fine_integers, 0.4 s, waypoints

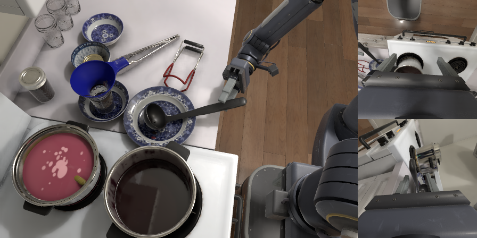R 483 -123 980, 32 93 -16, 27 8 96, 44. L 391 214 1208, 0 0 -100, 0 100 0, 110. Camera 545 300 1678, 7 -44 -89, -98 -19 1
48299,-12269,98019,6495,22605,19902,4412,39098,21355,120847,-2,-31395,4,11000

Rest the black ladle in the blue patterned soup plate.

50112,-17690,101265,6474,22607,19916,4412,39108,21310,120856,-1,-31406,3,11000
